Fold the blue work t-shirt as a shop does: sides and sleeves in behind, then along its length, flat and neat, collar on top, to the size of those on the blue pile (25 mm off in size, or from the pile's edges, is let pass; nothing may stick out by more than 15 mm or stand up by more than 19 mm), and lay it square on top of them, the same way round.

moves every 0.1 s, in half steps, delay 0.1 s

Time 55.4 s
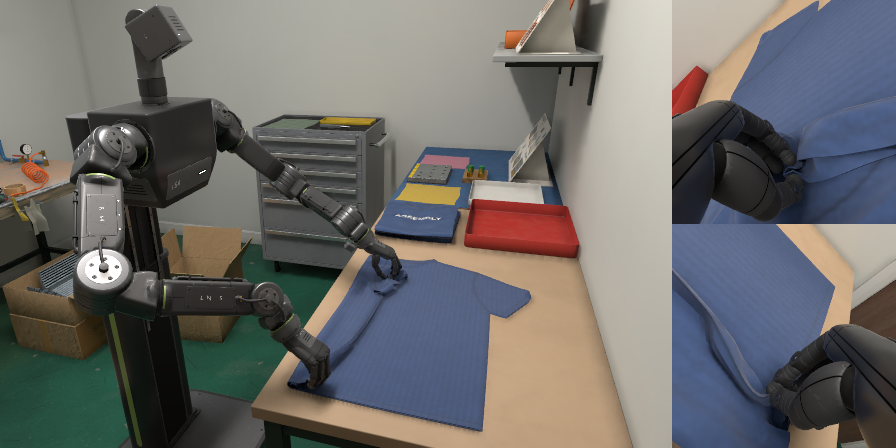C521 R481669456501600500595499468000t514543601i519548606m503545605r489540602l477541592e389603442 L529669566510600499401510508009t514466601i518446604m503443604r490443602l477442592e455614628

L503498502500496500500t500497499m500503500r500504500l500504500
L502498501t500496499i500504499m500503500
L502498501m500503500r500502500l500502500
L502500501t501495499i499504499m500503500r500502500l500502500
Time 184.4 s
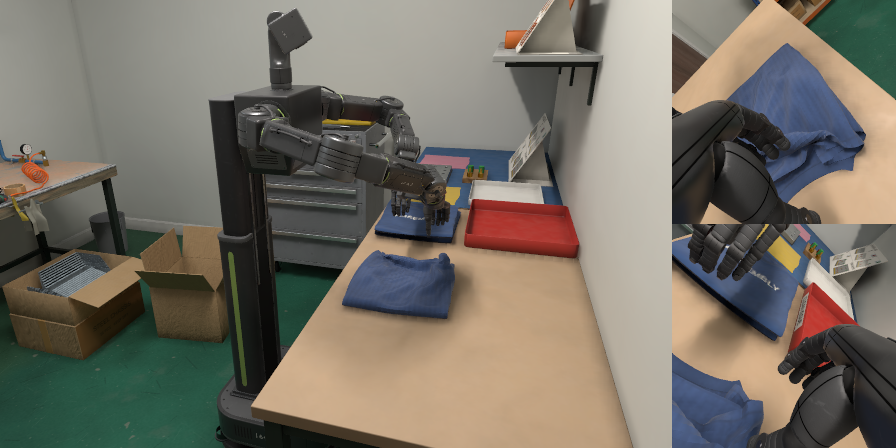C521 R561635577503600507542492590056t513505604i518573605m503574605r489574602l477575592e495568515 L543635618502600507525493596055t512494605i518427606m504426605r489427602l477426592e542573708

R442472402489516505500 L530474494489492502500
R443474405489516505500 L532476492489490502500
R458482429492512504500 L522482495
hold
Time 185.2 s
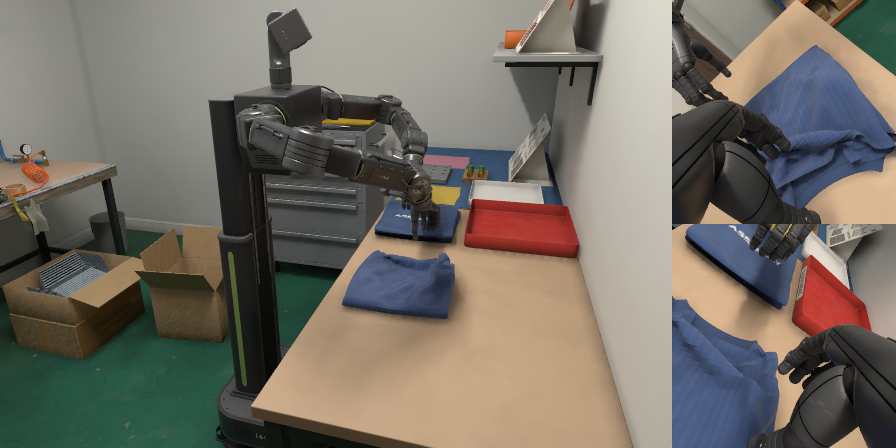C521 R551630558500600500552500586056t513505604i518573605m503574605r489574602l477575592e479561504 L549630616500600500520500598055t512494605i518427606m504426605r489427602l477426592e541572710

hold
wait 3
R495510497 L504516479506502499500
R492522495e500508500 L510532459511506498500
R489534491e502510501 L516546443517508497500
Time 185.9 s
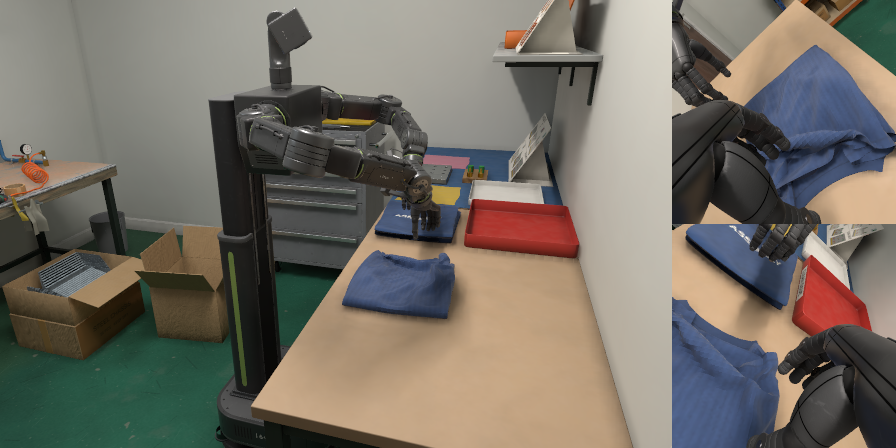C521 R551630558500600500552500586056t513505604i518573605m503574605r489574602l477575592e479561504 L549631616500600501520499598055t512494605i518427606m504426605r489427602l477426592e542572709

R487542487 L519550438518508495500
R485548486 L517550442518506495500
R483552486 L514548447516506494500
R483556486 L510546452516506494500
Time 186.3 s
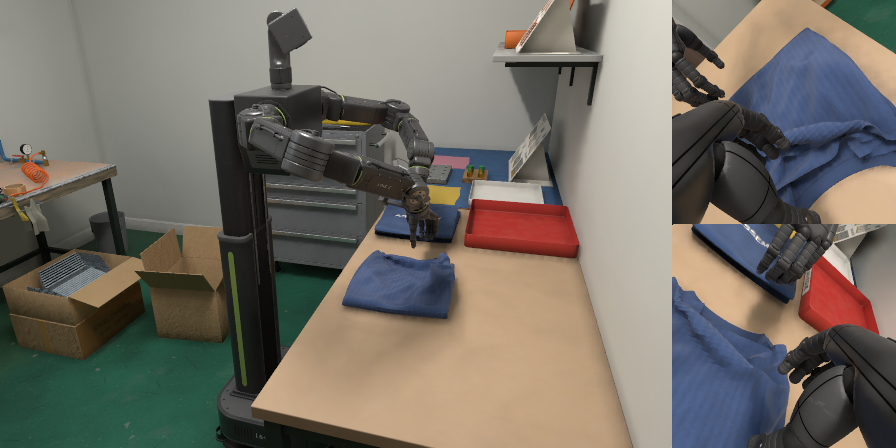C521 R549637556500600500552500586056t513505604i518573605m503574605r489574602l477575592e478564503 L553639607502599510524490596055t512494605i518427606m504426605r489427602l477426592e548575695

R483558486 L509544458515506495500
R482560483 L508544462513506494500e510512430
R482562483 L508544467512504496500
R482560483 L506542468511504495500
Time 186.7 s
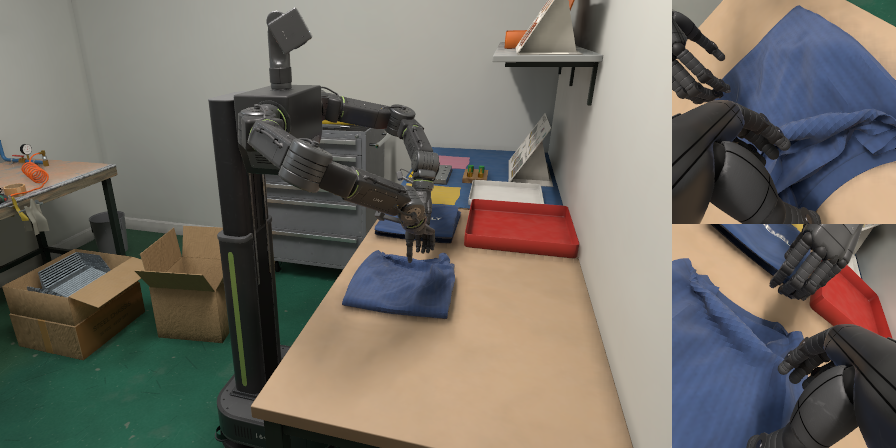C521 R547646553500600500552500586056t513505604i518573605m503574605r489574602l477575592e477569503 L555646599505598519527480594055t512494605i518427606m504426605r489427602l477426592e550578683

R484556485 L505540470511504495500
R484552487e501526506 L503540473511504495500
R484550487 L503540478511504495500
R487544491 L502538482509504497500
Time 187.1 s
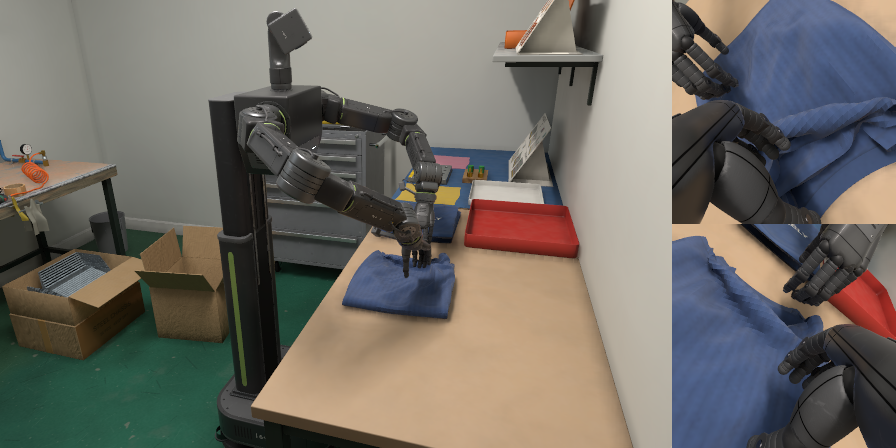C521 R544656550500600500552500586056t513505604i518573605m503574605r489574602l477575592e476575503 L556654594508596525529473592055t512494605i518427606m504426605r489427602l477426592e550581673

R488536492 L500534486509504497500
R491522496 L498524492
hold
R497502501
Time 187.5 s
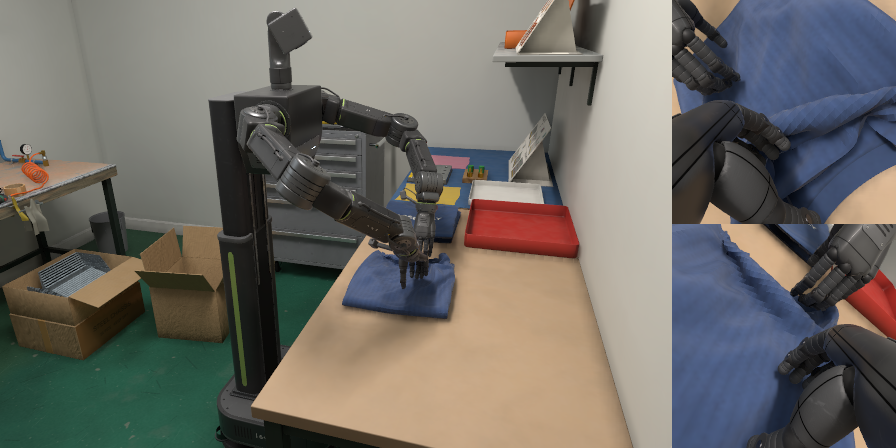C521 R542663549500600500552500586056t513505604i518573605m503574605r489574602l477575592e475578504 L556659592510595531530468590055t512494605i518427606m504426605r489427602l477426592e549583666

hold
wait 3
R499498504 L501498503
R501498506 L502498504
hold
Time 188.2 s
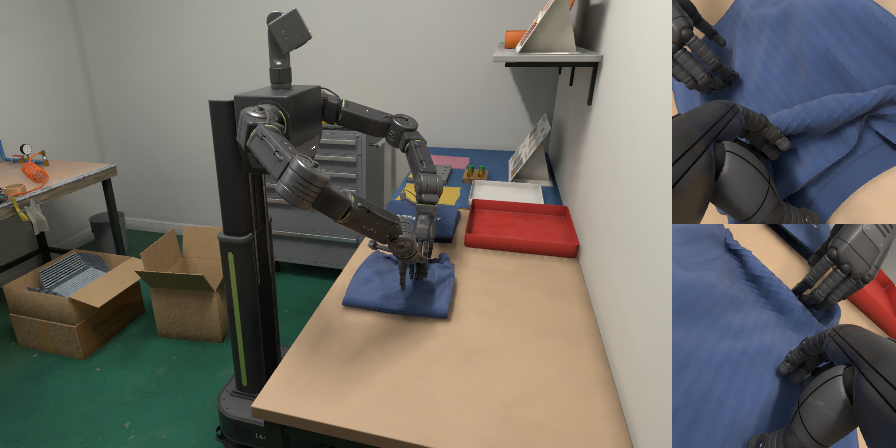C521 R542663548500600500552500586056t513505604i518573605m503574605r489574602l477575592e475578504 L556660591510595531530468590055t512494605i518427606m504426605r489427602l477426592e549584666

hold
hold
hold
R499502502
R499508502
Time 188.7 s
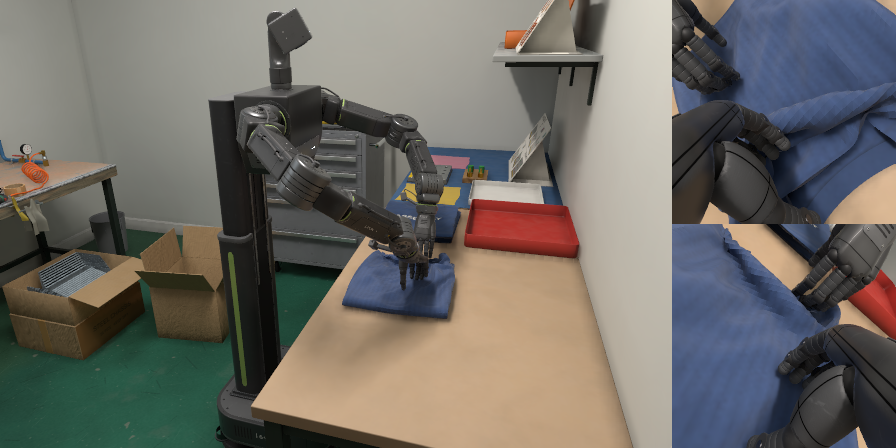C521 R543663549500600500552500586056t513505604i518573605m503574605r489574602l477575592e476578504 L557660592510595531530468590055t512494605i518427606m504426605r489427602l477426592e549584666

R499516502
R498522503
R496524502
R499522502
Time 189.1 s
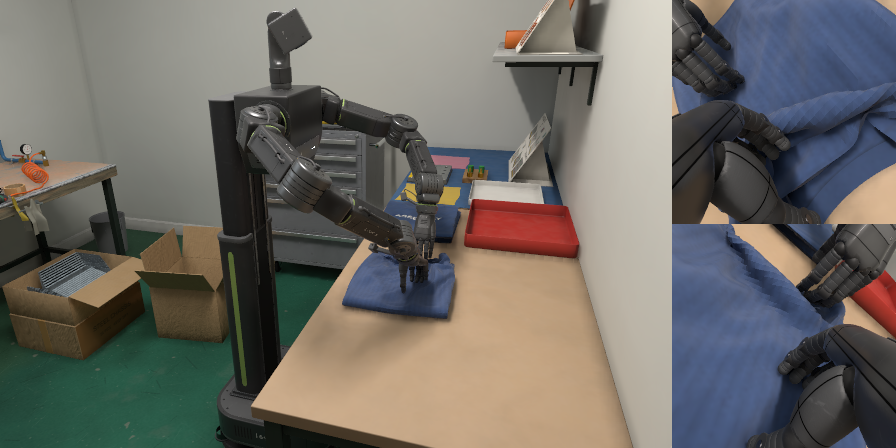C521 R543666549500600500552500586056t513505604i518573605m503574605r489574602l477575592e476580505 L557660592510595531530468590055t512494605i518427606m504426605r489427602l477426592e549584666

R499518502
R499512502
hold
hold
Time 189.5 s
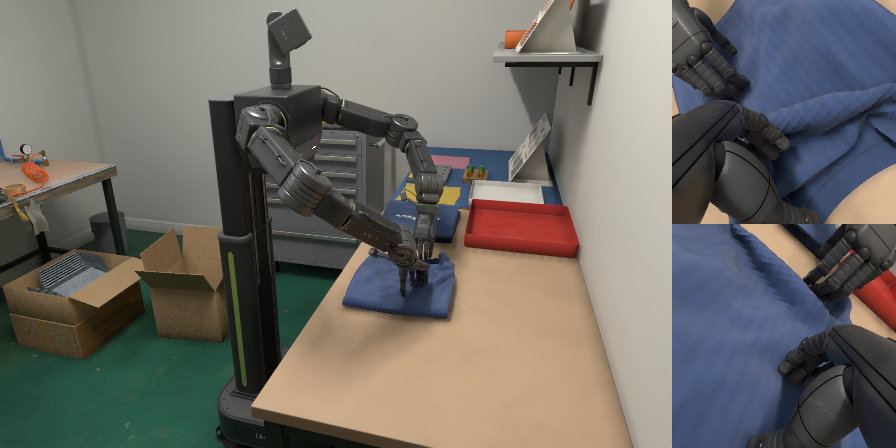C521 R543669549500600500552500586056t513505604i518573605m503574605r489574602l477575592e476582506 L557660592510595531530468590055t512494605i518427606m504426605r489427602l477426592e549584666

hold
R497502501
R497504501
hold
R499504502r501500500
R499504502
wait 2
R497504501499500502500
hold
Rm500500501r499499501 L498502499
L496508495
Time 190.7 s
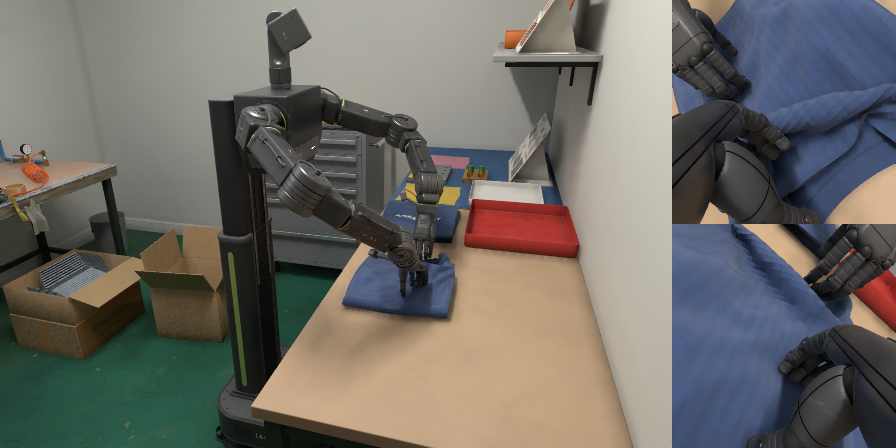C521 R543669549501600500552499586056t513505604i518574605m503574605r490574602l477575592e476583506 L557660592510595531530468590055t512494605i518427606m504426605r489427602l477426592e549584666

L496512492
L495514489
L495512489
L496512492
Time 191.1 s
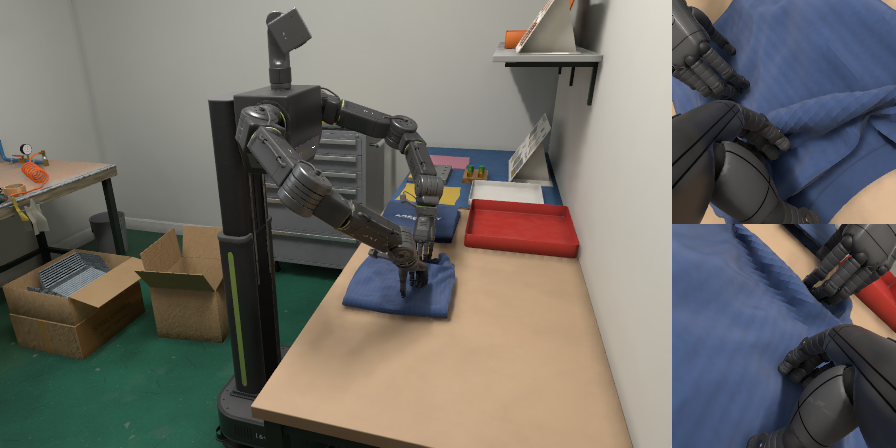C521 R543669549501600500552499586056t513505604i518574605m503574605r489574603l477575592e476583506 L556662590510595531530468590055t512494605i518427606m504426605r489427602l477426592e549585665

Ri500500499r500500499 L496510495
Rt499499500 L498510499
L498506499
hold
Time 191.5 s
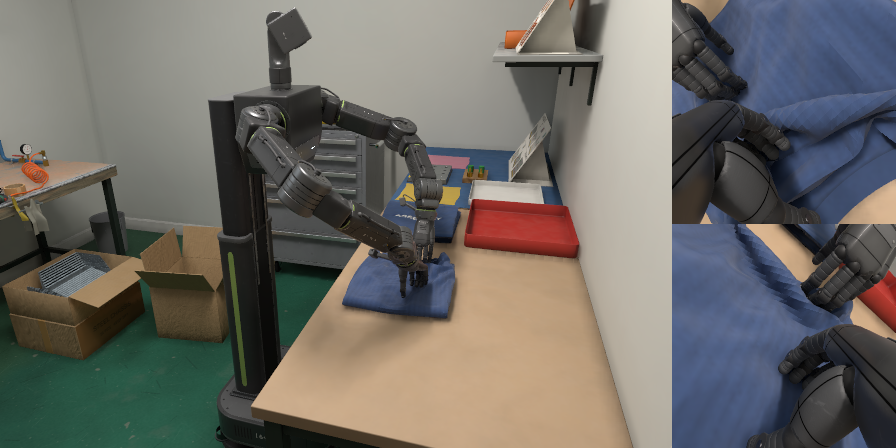C521 R543669549501600500552499586056t513505604i518574605m503574605r489574602l477575592e476583506 L556664589510595531530468590055t512494605i518427606m504426605r489427602l477426592e548586663

L498498499
Ri499500501
L499498502
L499500502
Rt500500501m499499500
hold
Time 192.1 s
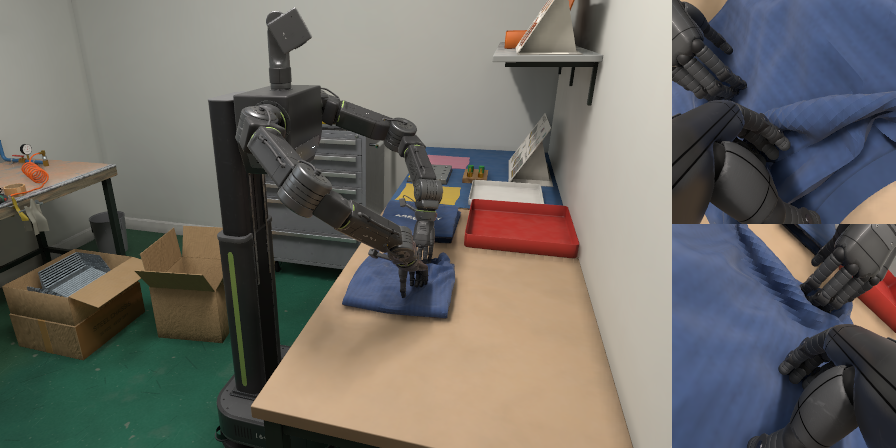C521 R543669549501600500552499586056t512505604i517574605m503574605r489574602l477575592e476583506 L556664589510595531530468590055t512494605i518427606m504426605r489427602l477426592e548586663

Rt500501500r500500501 L499500502
Rt500499500i501500500m500499500r500498501l500499500
Rt501507500i501496500m500497500r500494500l500495500
Rt501515499i500491500m501495500l500495500
Rt501517499i500490500m500495500l500497499
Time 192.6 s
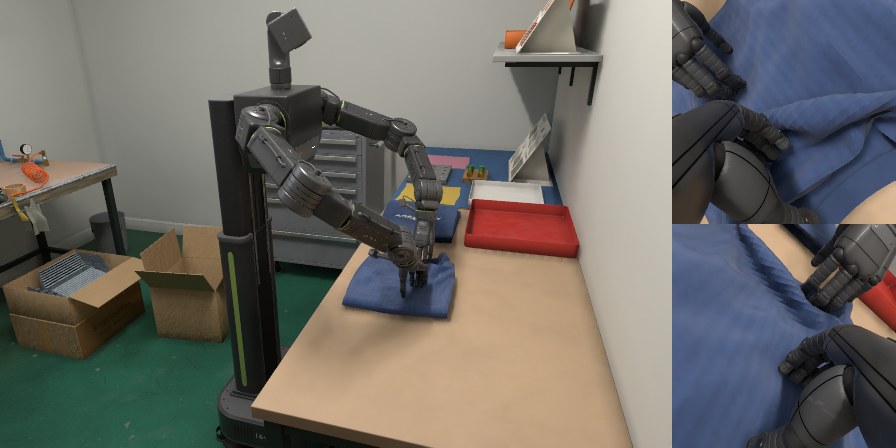C521 R543669549501600500552499586055t512505605i517573605m503573605r489572602l477572593e476583506 L556664589510595531530468590055t512494605i518427606m504426605r489427602l477426592e548586663

Rt500511499i500491500m500494500r500494500l499497498
Ri500492499m500492500r500491500l499493498
Rt500502499m500492500r500490500l499493499
Rt500500499r500492500l500494500
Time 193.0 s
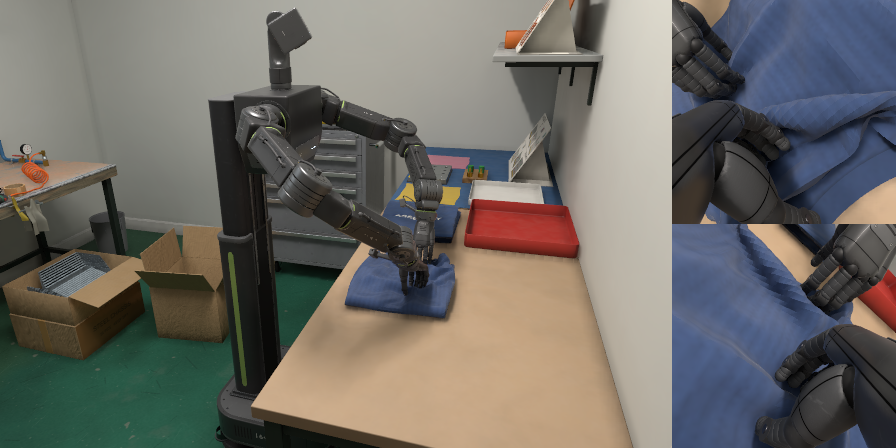C521 R543669549501600500552500586034t513519604i517564605m503567605r489565602l477565592e476583506 L556664589510595531530468590055t512494605i518427606m504426605r489427602l477426592e548586663

Rt500499500i500498500m500496500r500494500l500496500
Rt500499500
Rt500499500
Rt500499500l500499500
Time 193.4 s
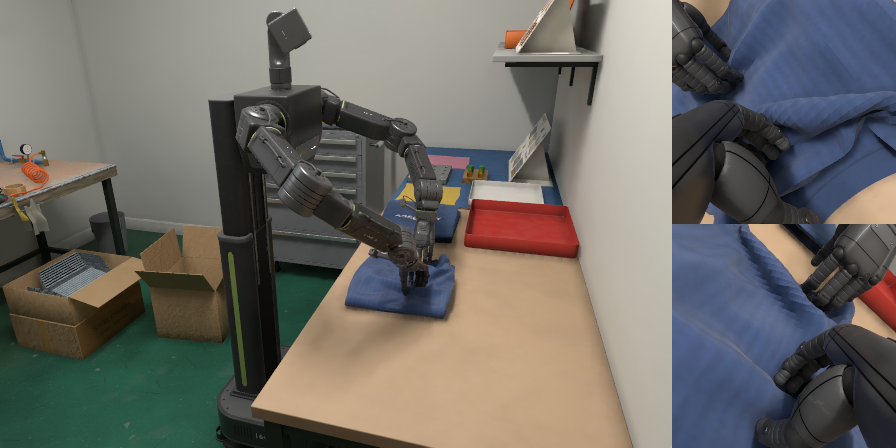C521 R543669549500600500552500586032t513517604i517561605m503562605r489556602l476558592e476583506 L556664589510595531530468590055t512494605i518427606m504426605r489427602l477426592e548586663

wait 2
Rt500499500i500500501r500501500l500501500
R497502501t500498501i500502501m500501501r500504500l500505500 L499500502
Ri500503500m500502500r500508500l500508500
Rt500498501i500504500r500508500l501507500 L498502503
Rt500499500m500502501r500507500
Ri501503500m500501501
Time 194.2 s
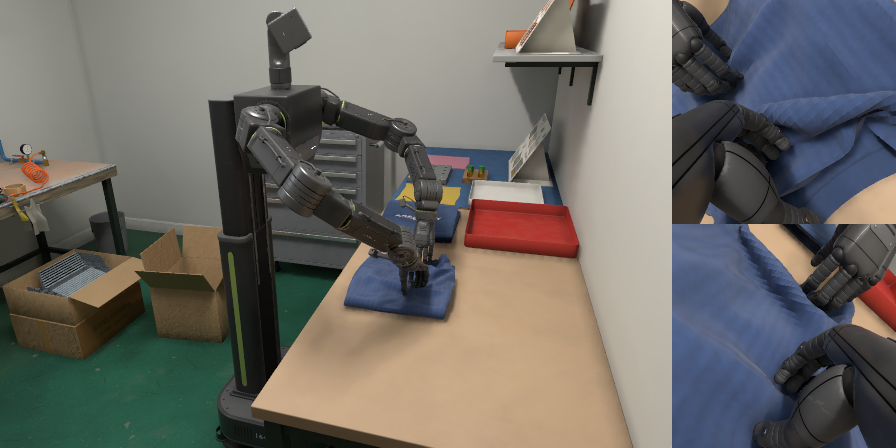C521 R543669549500600500552500586036t513515605i517562605m503564605r490562602l477565592e476583506 L556664589510595531530468590055t512494605i518427606m504426605r489427602l477426592e548587663

R498500503t500495499i501507500m500505501r500507500l500504500
Ri501507500r500506500 L501500503
Rt500495499i500507500m500505500r500506500
Rt500497500m500504500r500503500
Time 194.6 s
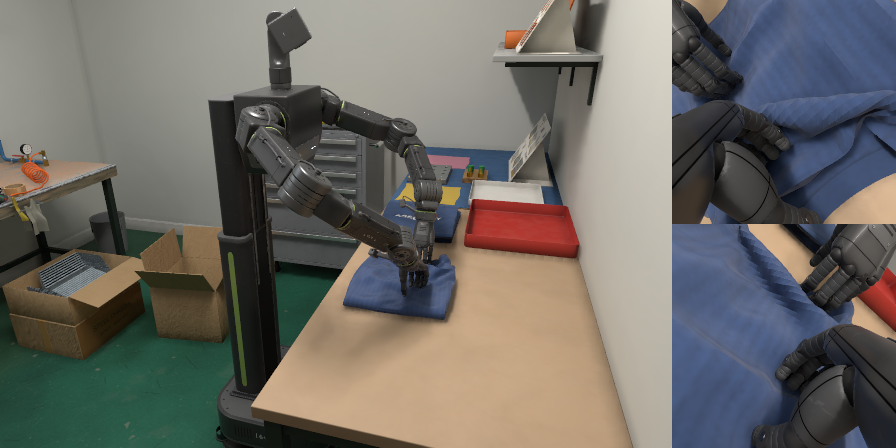C521 R543669549500600500552500586043t513511604i518567605m503567605r490569602l477569592e476583506 L556665589510595531530468590055t512494605i518427606m504426605r489427602l477426592e548587663

Rt500497500i500506500m500506500r500505500l500502500
Rt500498501i500506500m500506501 L499500504
Rl500502500
Ri500504500m500504501r500502500l500503500
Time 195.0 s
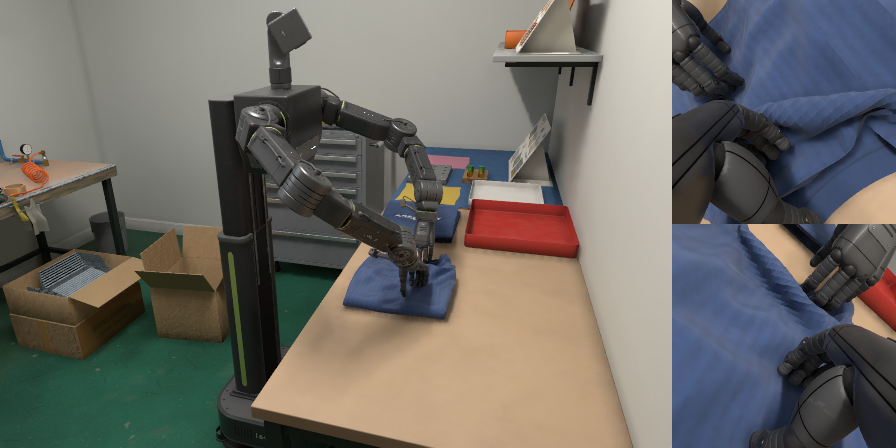C521 R543669549500600500552500586051t512508604i518573605m503572605r490574602l477571592e476582506 L556665589510595531530468590055t512494605i518427606m504426605r489427602l477426592e548587663

Rt500497500i500504500m500506500r500503500l501501500
Rt500496500 L498502503
hold
Rt500497500
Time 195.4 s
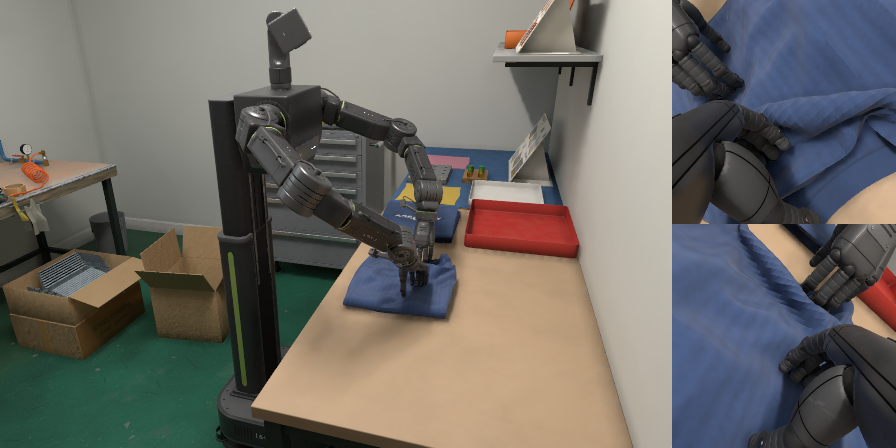C521 R543669549500600500552500586057t512506605i518576605m503575605r490577602l477573592e476582506 L556665590510595531530468590055t512494605i518427606m504426605r489427602l477426592e548587663

R498502503t500501500i499500500m500501500r500497500l499500500
Rt501509500i500495500m500498500r500494500l499499500
Rt501517499i500491500m500495500r500494500 L501500503
Rt501519498i500490500m500495500r500495500
Rt501513498i500491500m500494500r500494500l500496500
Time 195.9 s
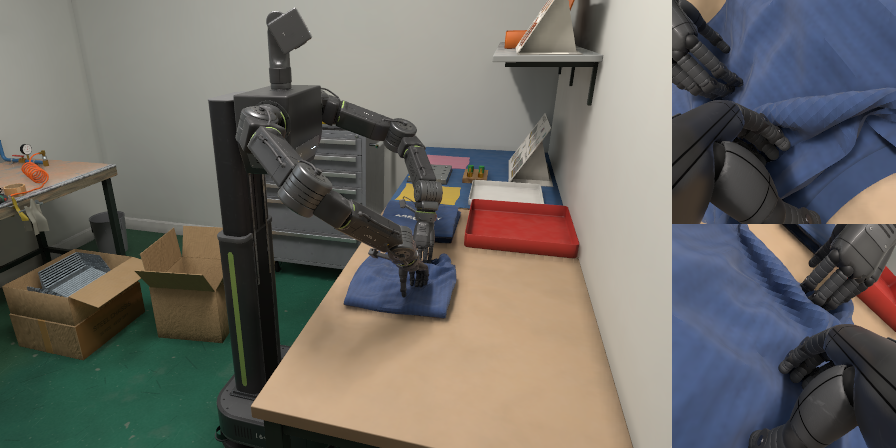C521 R543669549500600500552500586049t513512605i518573605m503574605r490572602l477572592e476583506 L556665590510595531530468590055t512494605i518427606m504426605r489427602l477426592e548587663

Rt500505499i500493500m500493500r500492500l500493500 L499500502
Rt500499500m500493500r500491500l500492500
Rr500493500l500494500
Rt500497501r500495500l500496500
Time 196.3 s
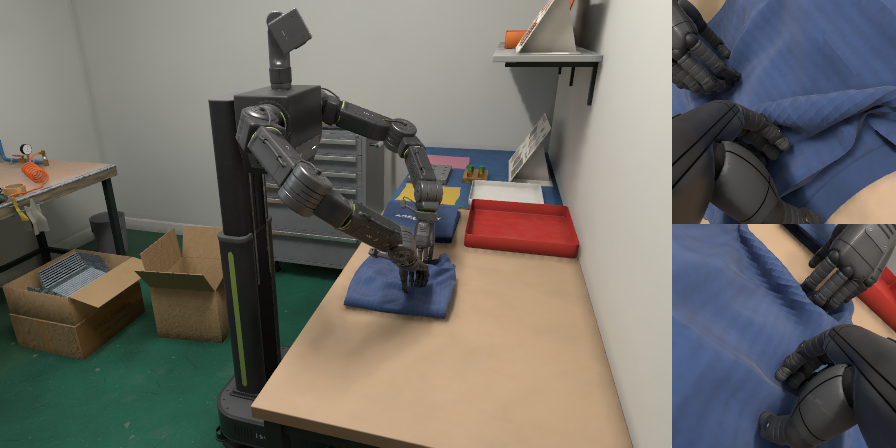C521 R543669549500600500552500586031t513523603i517565605m503567605r490564602l477565592e476583506 L556665590510595531530468590055t512494605i518427606m504426605r489427602l477426592e548587663

Rr500497500l500497500
Rt500498501r500498500
Rm500498500r500498500
Rt500499500l500499500
L499500502
Rr500499500 L497502501
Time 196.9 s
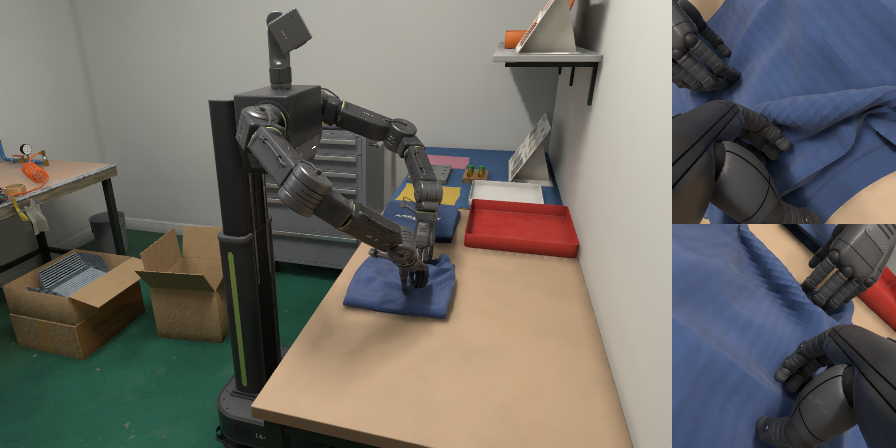C521 R543669549500600500552500586032t513519604i517564605m503563605r490559602l477560592e476583506 L556665590510595531530468590055t512494605i518427606m504426605r489427602l477426592e548587663

R497502501 L497506501498498499500
Rt500499500 L497506501
L497506501
L499504502501500498500
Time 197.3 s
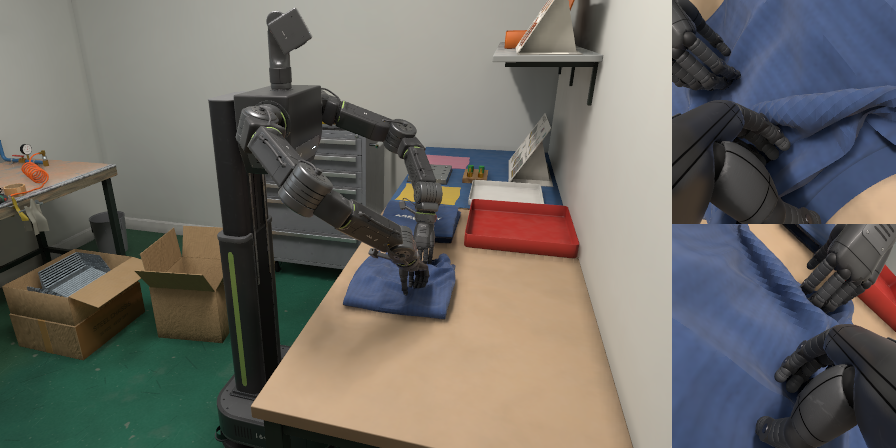C521 R543669549500600500552500586032t513519604i517564605m503563605r490558602l477560592e476583506 L556666590510595530529468590055t512494605i518427606m504426605r489427602l477426592e548588663

hold
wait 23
Rt500498500r500502500l500502500
Rr500504500l500504500 L499500502
Rr500505500l500505500
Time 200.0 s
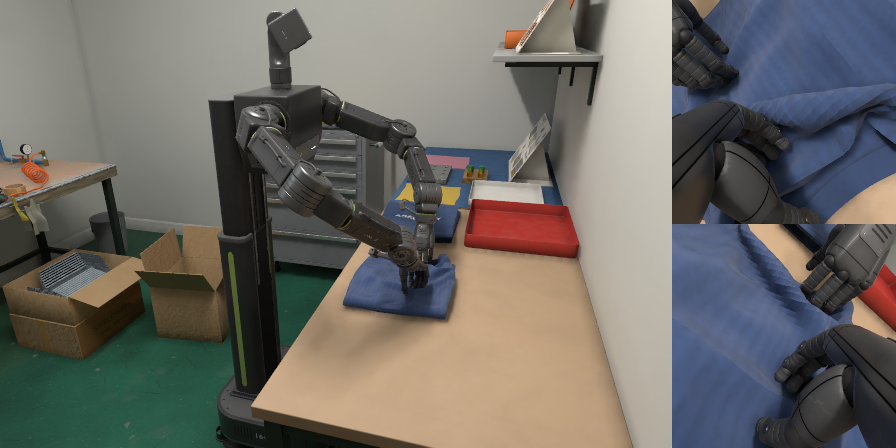C521 R543669549500600500552500586033t513518604i517564605m503563605r490559602l477560592e476583506 L556667590511595531529467590055t512494605i518427606m504426605r489427602l477426592e548588663

Rt500498501i500498500m500499501 L498502503
Rr500503500 L498500506
L501500510
Rt500499500i500498500r499502500 L501498513
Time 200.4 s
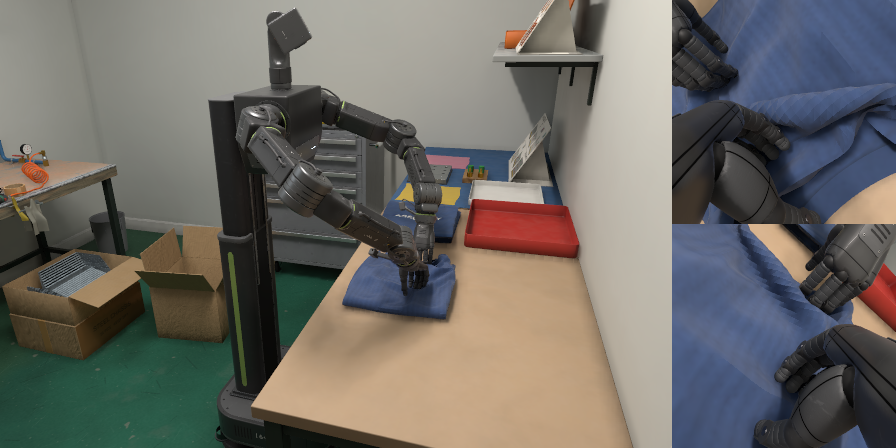C521 R543669549500600500552500586034t513516605i517564605m503563605r490563602l476565592e476583506 L556667590511595531529467590055t512494605i518427606m504426605r489427602l477426592e548588663

Ri500498500 L501498513
L500498514
Ri501498500 L502498516
Rr500500501 L502498516
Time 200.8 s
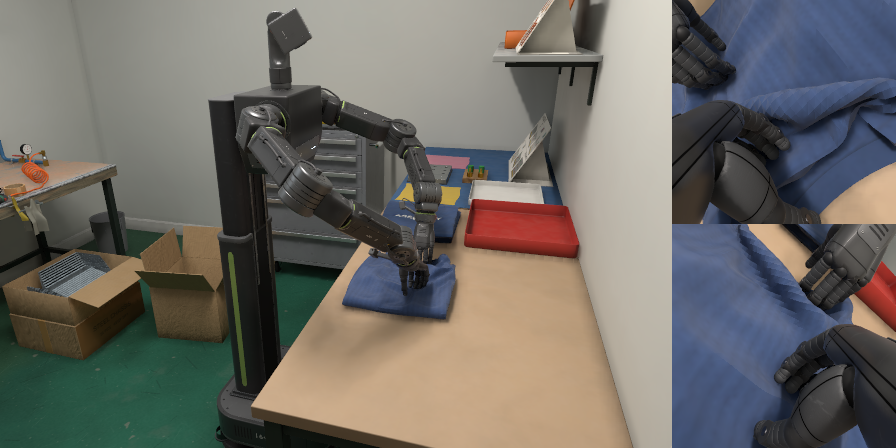C521 R543669549500600500552500586034t513516605i517563605m503563605r489564602l476565592e476583506 L556667592511595531529467590055t512494605i518427606m504426605r489427602l477426592e548588665

L503498517
L503498517
L503498517
R497500501i499499499r501500500 L502498516
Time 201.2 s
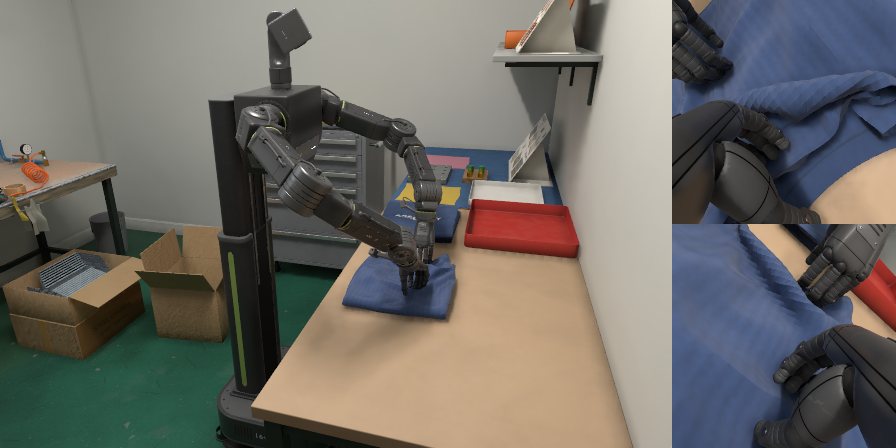C521 R543669549500600500552500586034t513516605i518562606m503563605r489564603l476565592e476583506 L557667594511595531529467590055t512494605i518427606m504426605r489427602l477426592e548587667

Rr501499500 L503498517
R497502501 L502498518
Rt500499499r500499499 L502496518
L501496517
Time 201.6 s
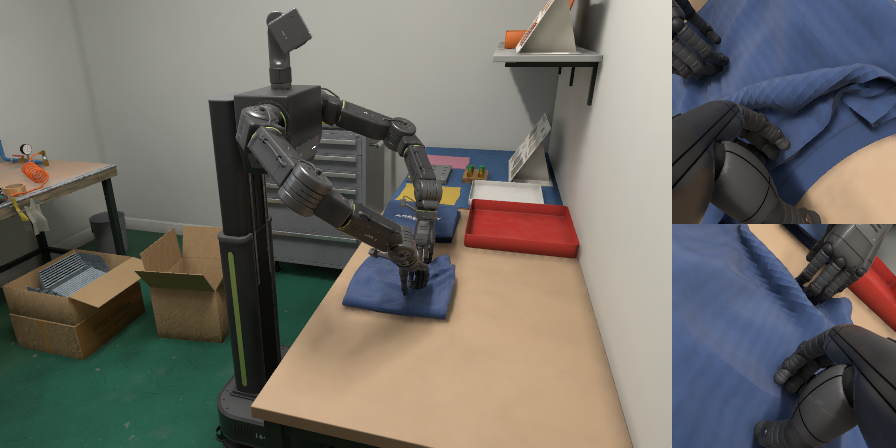C521 R543669549500600500552500586033t513516605i517561605m503563605r490563603l476565592e476583506 L558667597511595531529467590055t512494605i518427606m504426605r489427602l477426592e548587670

Ri500500501 L502498516
L502498516
Ri500501501 L503498514
Rt500500501 L501498513
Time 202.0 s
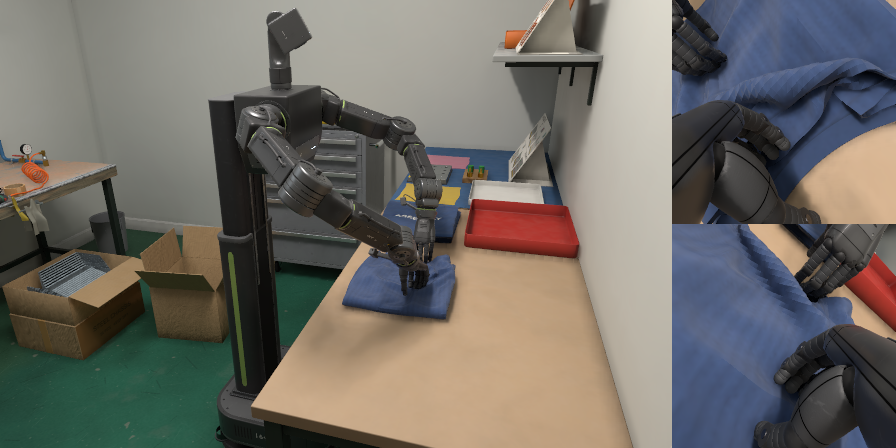C521 R543669549500600500552500586034t513515604i517561605m503563605r490563602l476565592e476583506 L558666599511595531529467590055t512494605i518427606m504426605r489427602l477426592e548587672

L501498513
L500498512
Ri501501500 L501500510
Rm500499500
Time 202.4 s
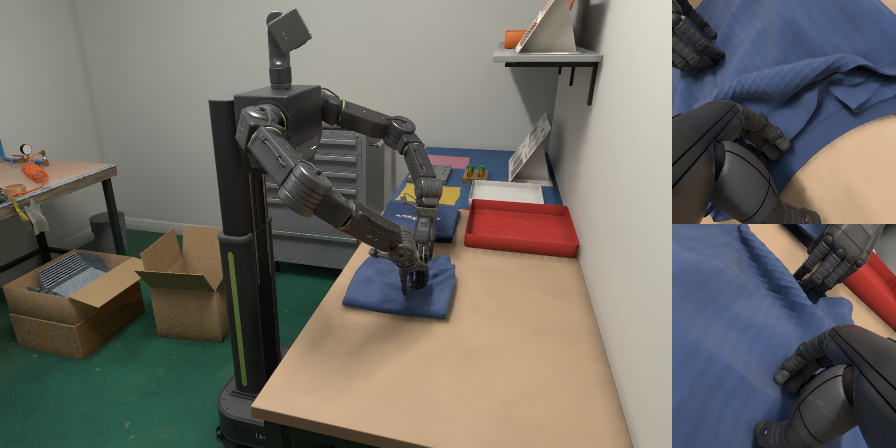C521 R543669549500600500552500586034t513516605i517562606m503563605r490563602l476565592e476583506 L559666601511595531529467590055t512494605i518427606m504426605r489427602l477426592e548587674

hold
Ri500502500
hold
Rt500501500
L498496499
R497504501i500502500 L499486494499500502500
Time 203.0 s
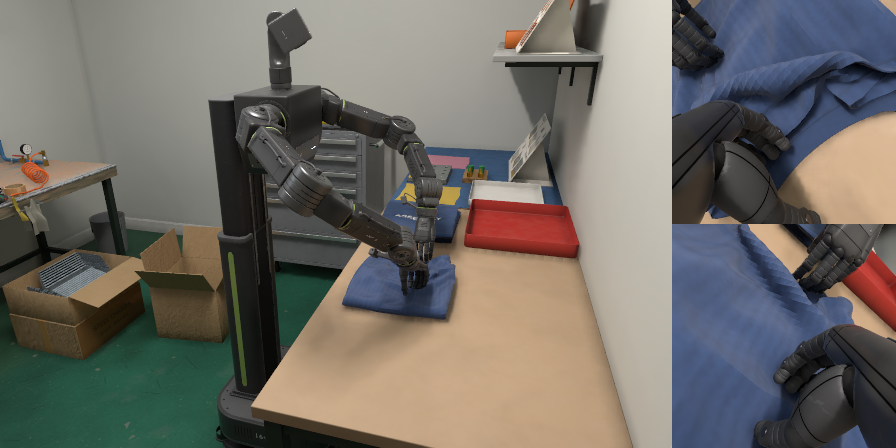C521 R543669549500600500552500586033t513516605i518562605m503563605r490563602l476565592e476583506 L559666602511595531529467590055t512494605i518427606m504426605r489427602l477426592e548587674

Rm500499499 L499476487
L499472483
R497504501t500499500 L499474480
L500480478
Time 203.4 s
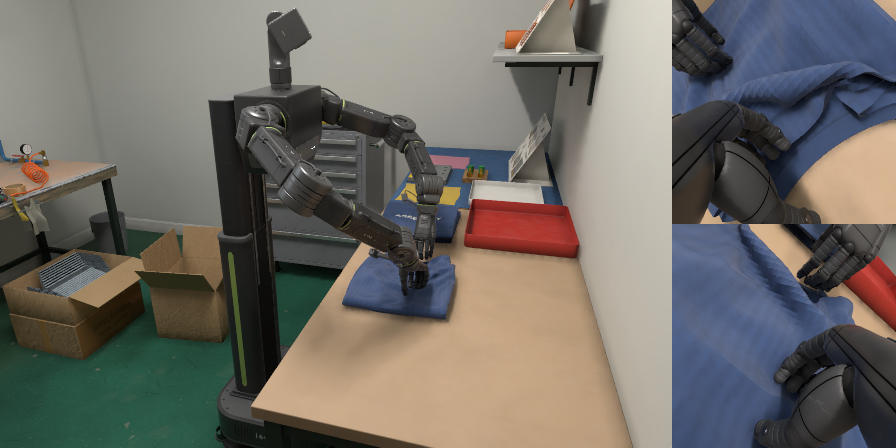C521 R543669549500600500552500586033t513517605i518562605m503563605r490563602l476565592e476583506 L559663600510595530530468590055t512494605i518427606m504426605r489427602l477426592e549586674

Rr500501501 L499486476
L497490472
Rm499499501 L496494469500502500500
Rr499500500 L498496467
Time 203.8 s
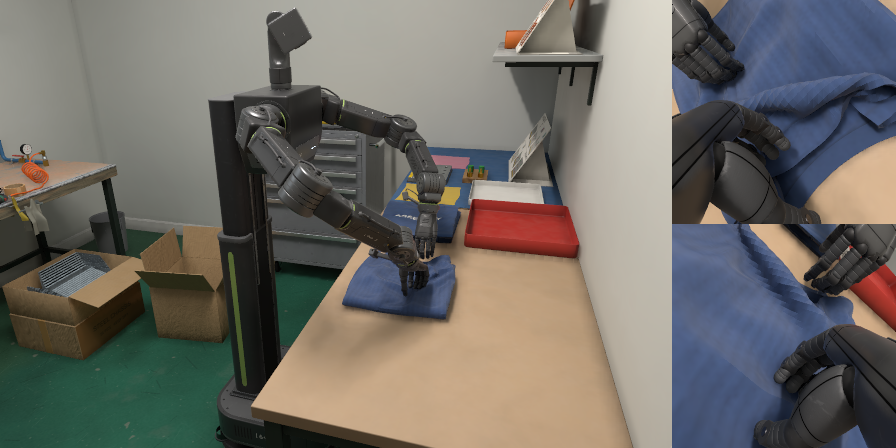C521 R543670549500600500552500586034t513516605i518562605m503563605r490563602l476565592e476583506 L559661596510595530530468590055t512494605i518427606m504426605r489427602l477426592e549585670

L496496466
L497498472500500500500
Rm500499500 L497502479
L498506484
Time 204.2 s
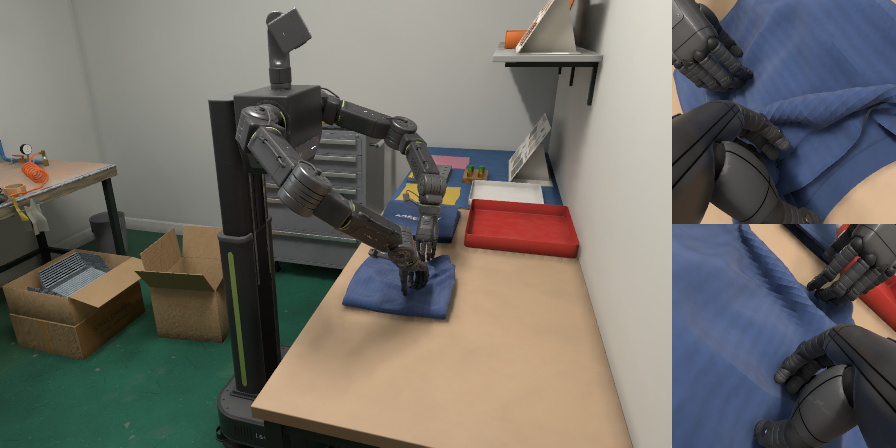C521 R543669549500600500552500586034t513516605i518562605m503563605r489563602l476565592e476583506 L559660590510595531530468590055t512494605i518427606m504426605r489427602l477426592e549585665

L497512486
L498514489
Rr501500500 L497516493
Rm501499500 L498516496
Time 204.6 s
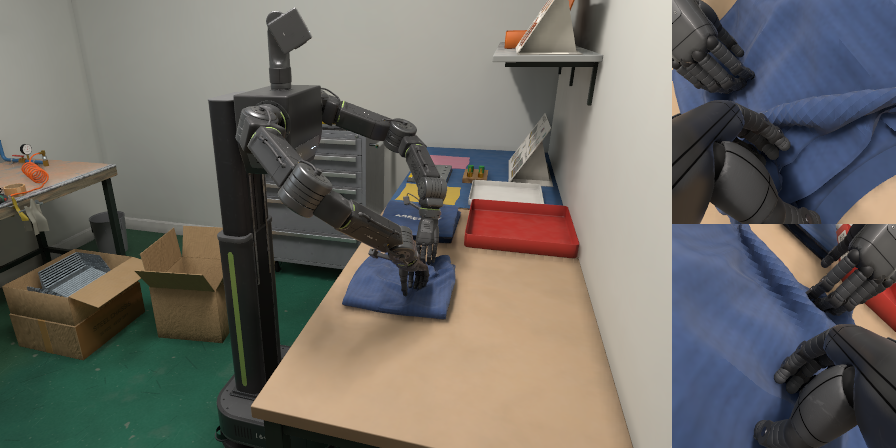C521 R543669549500600500552500586034t513516605i518562605m503563605r489563602l476565592e476583506 L558662588510595531530468590055t512494605i518427606m504426605r489427602l477426592e548587662

L498516499
Rt500499499 L498516499
Rm500499501 L498514499
Ri500502501r500501500 L497514501
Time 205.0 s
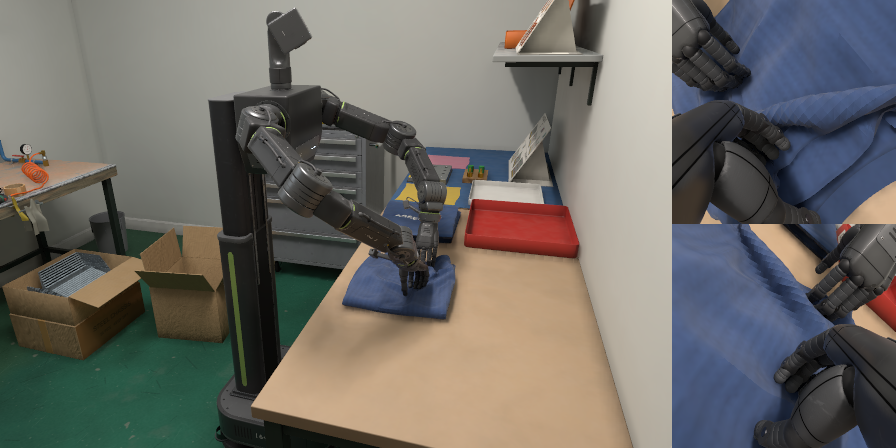C521 R543669549500600500552500586034t513516604i518562605m504563605r490563602l476565592e476583506 L558665587510595531530468590055t512494605i518427606m504426605r489427602l477426592e547588661

L499512502
hold
Rt500500501m500499500r499500500
hold
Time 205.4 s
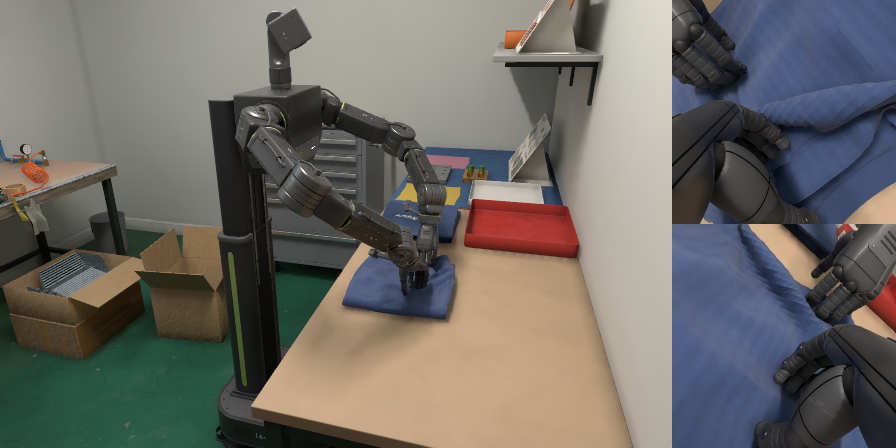C521 R543669549501600500552500586034t513516604i518562606m504563606r489563602l476565592e476583506 L558667587510595530530468590055t512494605i518427606m504426605r489427602l477426592e546590660

hold
Ri500503500
hold
Lm500501500
Ri500502500
Li499499499
Lr501499500
Ri500502500r501500500
L499502502m499500499
Rm500498499 L499502504
Ri500502500 L500502507
L500500512i500499501
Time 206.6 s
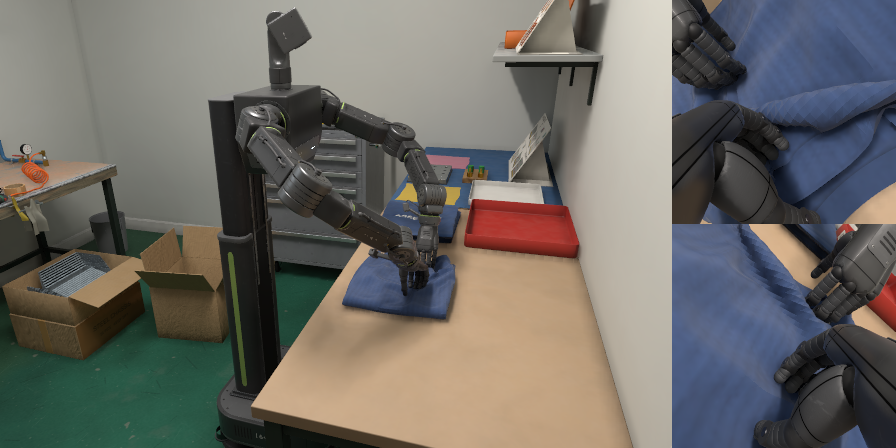C521 R543669549500600500552500586034t513516604i518563605m504563605r490563602l476565592e476583506 L558667587510595530530468590055t512494605i517427605m503427605r490426602l477426592e546590660

Rm499499500 L499500516i501499501e504494508
Rr499500500 L501502520m500500501
L502502523r499500500
L505502522i501502500m501500501
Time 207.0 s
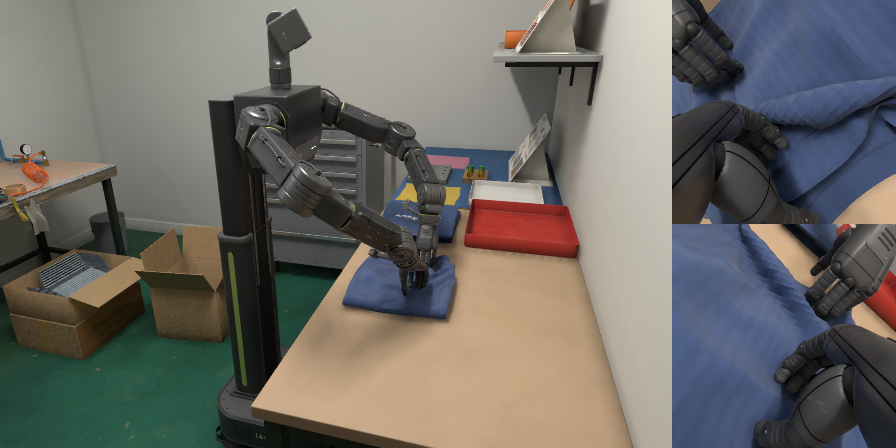C521 R543670549500600500552500586034t513516604i518563605m503563605r490563602l476565592e476583506 L558667589510595530530468590056t512494605i517425605m503426605r490426602l477426592e547589662

L503502524
Rt500499500r500499500 L505502522i500502500m501501500
L503502521i500502500
Rm501499501 L502502518
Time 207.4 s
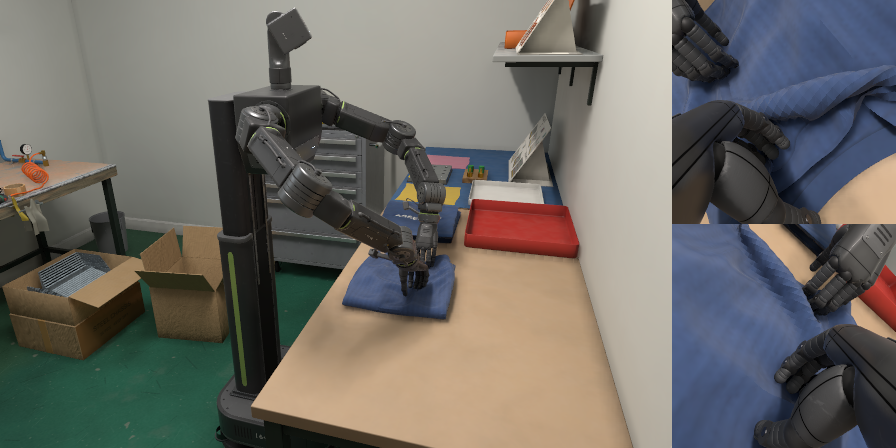C521 R543670549500600500552500586034t513516604i517563605m503563605r489563602l476565592e476583506 L559667592510595530530468590056t512494605i518426605m504426605r489426602l477426592e547589665

L501502517m500501500r501500500
hold
L501500510r501501500
Lr500501500
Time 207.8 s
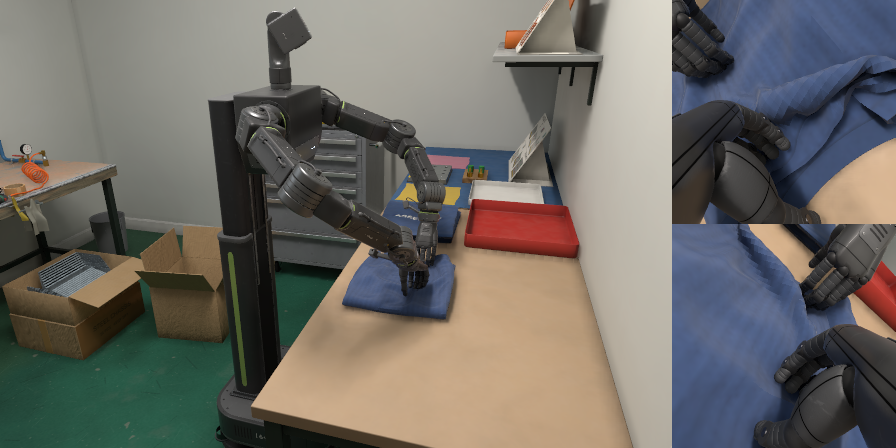C521 R543669549500600500552500586034t513516604i518563605m504563605r489563602l476565592e476583506 L559668595510595530530468590055t512494605i518427605m504426605r490425602l477426592e548589667

Li499500500
Ri500501501r501500500 Lm499501500
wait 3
Rt500499501r500501500
hold
Rr499501500 L499502504
